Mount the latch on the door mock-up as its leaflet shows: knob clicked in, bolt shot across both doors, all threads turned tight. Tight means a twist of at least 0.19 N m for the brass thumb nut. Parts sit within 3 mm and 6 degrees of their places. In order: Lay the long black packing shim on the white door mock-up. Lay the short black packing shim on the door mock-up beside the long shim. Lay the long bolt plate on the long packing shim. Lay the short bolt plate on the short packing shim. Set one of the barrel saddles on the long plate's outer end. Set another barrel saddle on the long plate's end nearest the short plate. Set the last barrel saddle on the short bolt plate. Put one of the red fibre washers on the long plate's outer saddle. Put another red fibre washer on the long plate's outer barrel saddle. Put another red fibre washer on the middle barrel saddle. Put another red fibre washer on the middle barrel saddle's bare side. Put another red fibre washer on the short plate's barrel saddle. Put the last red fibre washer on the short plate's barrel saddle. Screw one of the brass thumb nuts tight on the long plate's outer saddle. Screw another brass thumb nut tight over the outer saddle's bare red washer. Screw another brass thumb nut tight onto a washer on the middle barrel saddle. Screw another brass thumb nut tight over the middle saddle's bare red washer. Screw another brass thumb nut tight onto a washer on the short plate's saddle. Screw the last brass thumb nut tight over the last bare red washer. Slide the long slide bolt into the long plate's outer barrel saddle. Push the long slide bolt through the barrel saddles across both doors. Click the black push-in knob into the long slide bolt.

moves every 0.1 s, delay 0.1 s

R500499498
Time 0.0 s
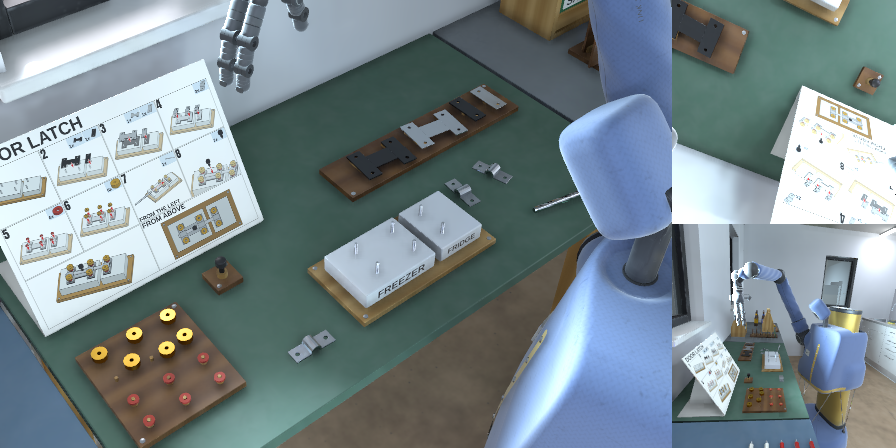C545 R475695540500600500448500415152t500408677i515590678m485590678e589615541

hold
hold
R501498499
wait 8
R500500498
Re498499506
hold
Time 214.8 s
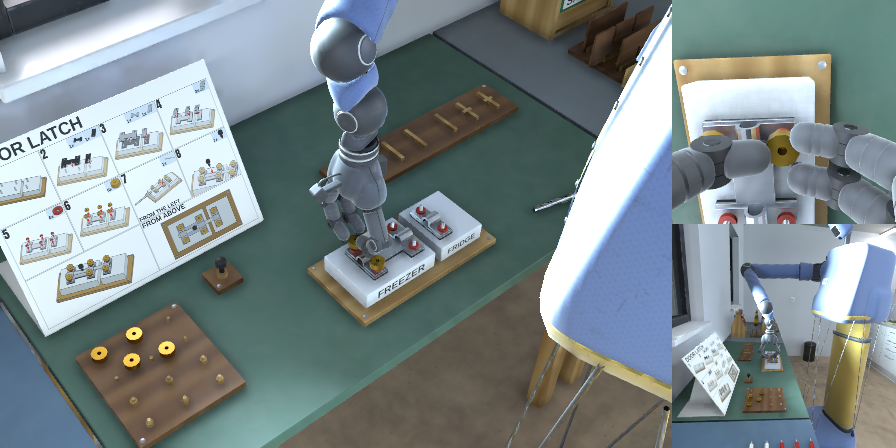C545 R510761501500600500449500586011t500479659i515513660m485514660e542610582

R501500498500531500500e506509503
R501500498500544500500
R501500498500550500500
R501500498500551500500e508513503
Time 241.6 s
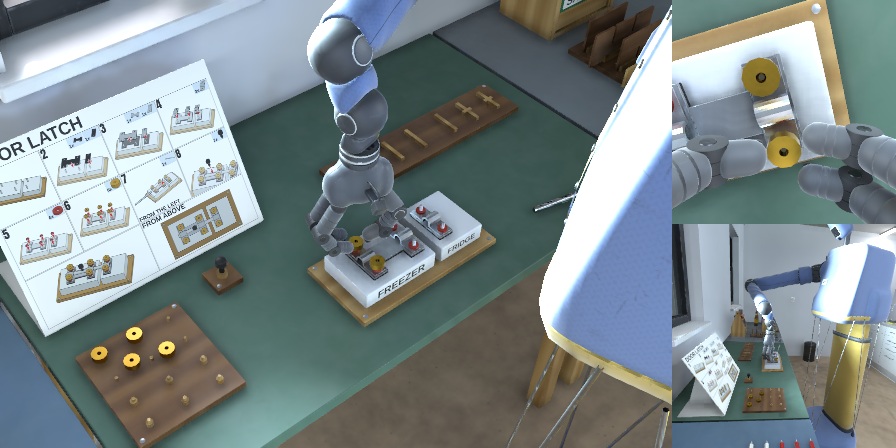C545 R510762501500600500413500450021t500477659i515521661m485521660e558636588

R500499499500450500500e497490501
R501498499500450500500
R501498499500450500500
R500499498500450500500e496490500
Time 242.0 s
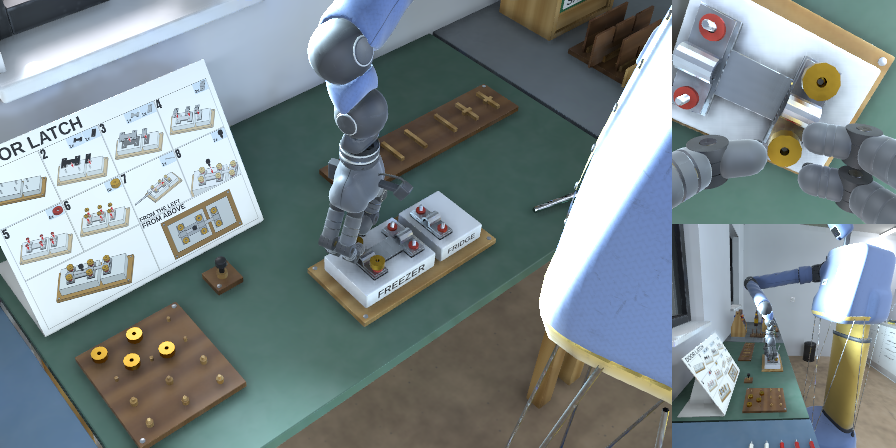C545 R510761501500600500469500405021t500477659i515521661m485521660e556633588

R500499499500451500500
R500499498500451500500
R501499499500450500500e496489500
R500498499500450501500
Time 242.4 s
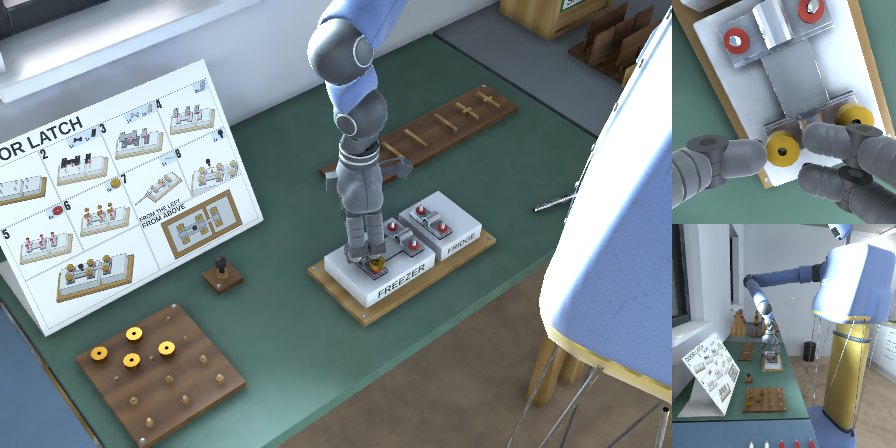C545 R510762501500600500540500408021t500477659i515521661m485521660e553628587

R500498499500451501500
R501499498501451500500e493489498
R500499499501450500500
R500499498500450500500e494488498
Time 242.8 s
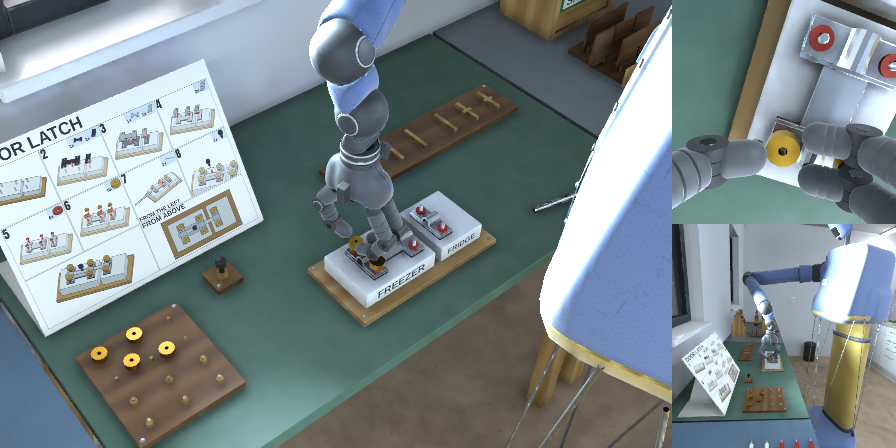C545 R510762501500600500591500458021t500477659i515521661m485521660e549623586

R501499499500450500500
R500498499500450500500e494487498
R500499499500450500500
R500499499500450501500
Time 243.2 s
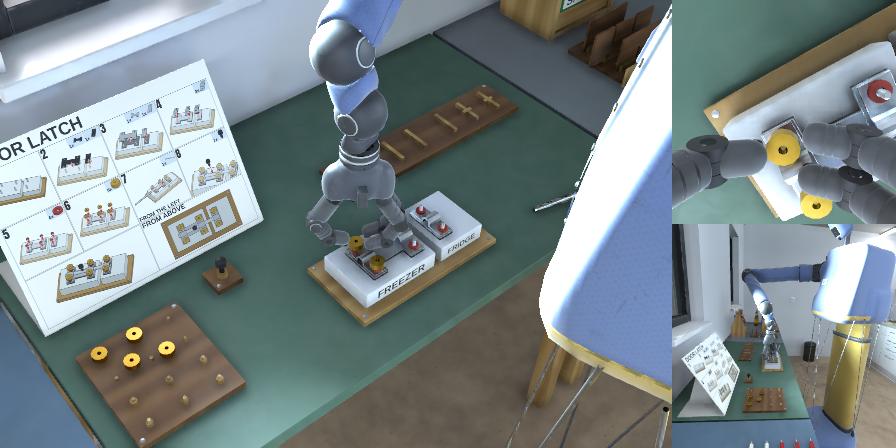C545 R510762501500600500596500530021t500477659i515521661m485521660e546618584

R501499499500451500500e494487498
R501498498500451500500
R500498498500450500500t500502500i500498499m500499500
R500499498500450500500e493487497
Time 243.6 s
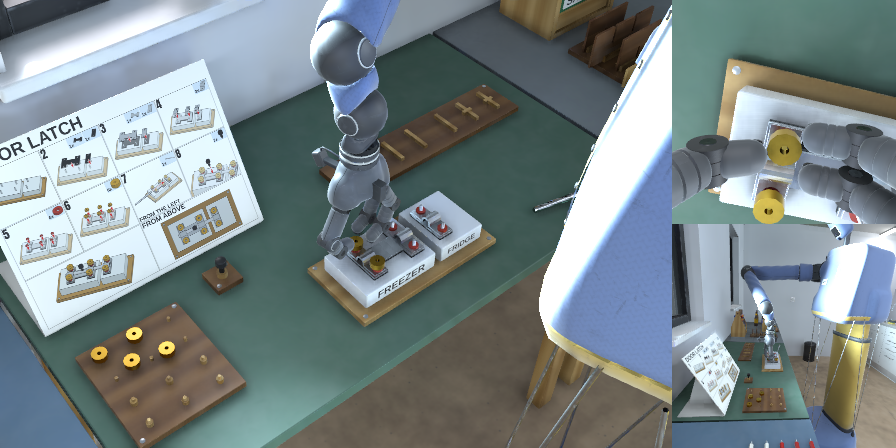C545 R510761501500600500551500586021t500477659i515521661m485521660e543613582

R500499499500451501500
R500498499500451501500
R501499499501454500500t500504500i500496500m500496500
R500499499501470500500i500495500m500495500
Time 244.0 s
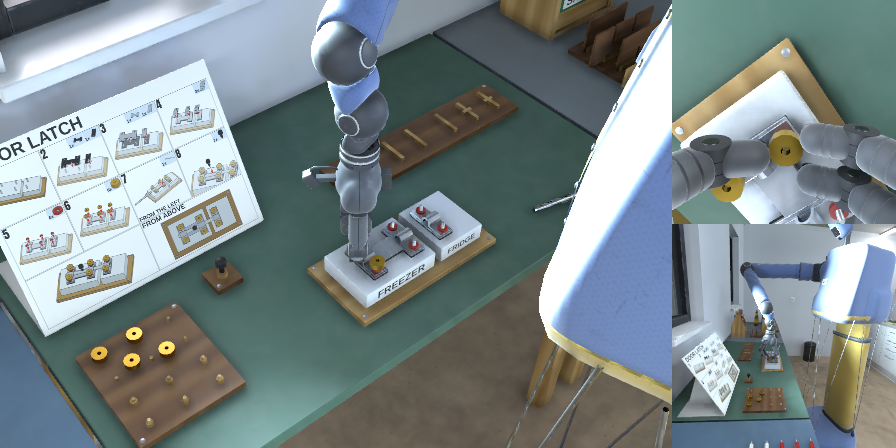C545 R510762501500600500484500599017t500480659i515519660m485519660e539608580

R500499498500488500500t500504500m500495500e504503504
Rt500499500i500495500m500495500e511511508
R501499499500500500500i500499500m500499499e511512508
Rt500506496i500495497m500494496e510512507
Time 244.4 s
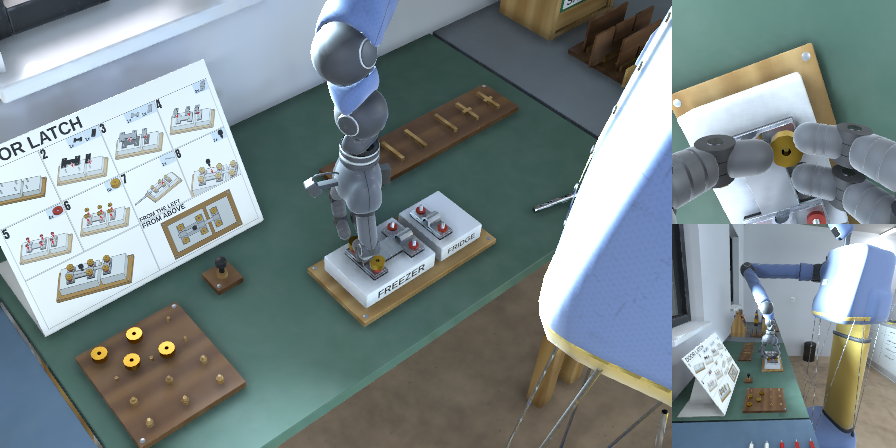C545 R510761501500600500473500596012t500480659i515515660m485516661e541610581

R501499498500503500500t500514492i500490494m500489493e514518508
R501499499500518500500t500519488i500486491m500485491e517522509
R501499499500535500500
R501499499500545500500t500517490i500486493m500485492
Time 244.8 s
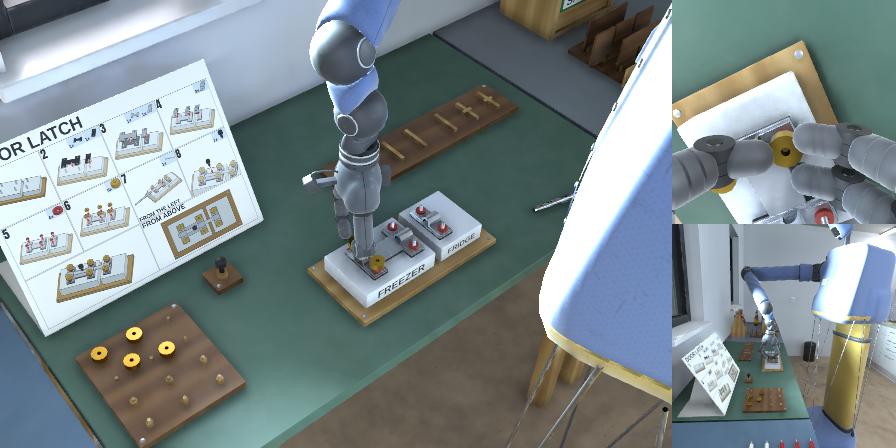C545 R510762500500600500497500600012t500481659i515515660m485516660e546618584

R501499499500548500500t500519488i500484491m500483491
R501499499500550500500
R501499499500551499500e509511504
R501499499500551499500
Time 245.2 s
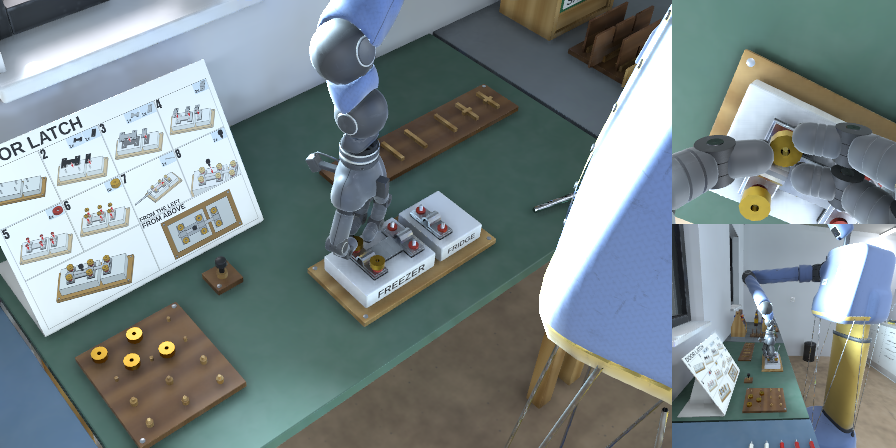C545 R510761501500600499564501577011t500481659i515515660m485516661e550623586

R501499498501551500500
R502499498501551500500
R502499498500551500500e508511502
R502499498500551499500
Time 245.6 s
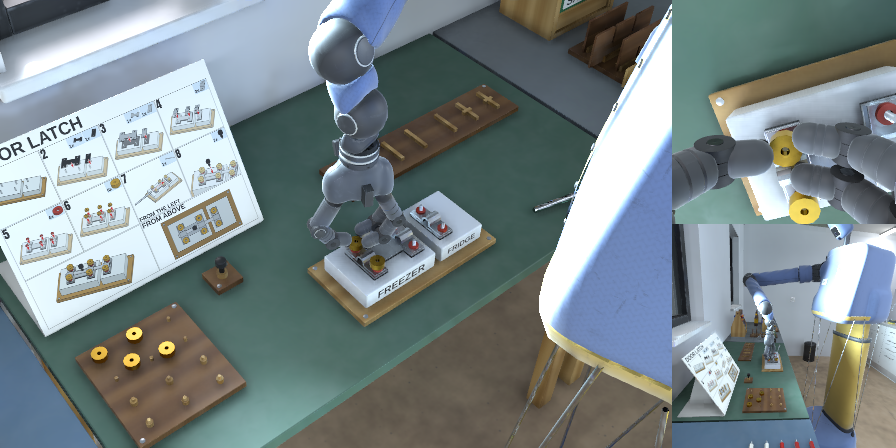C545 R510761501499600500599500514011t500481659i515515660m485516661e553628587

R502499498500550499500
R501499498500550500500e508511502
R501499498500549500500e503501502
R501499498500548500500
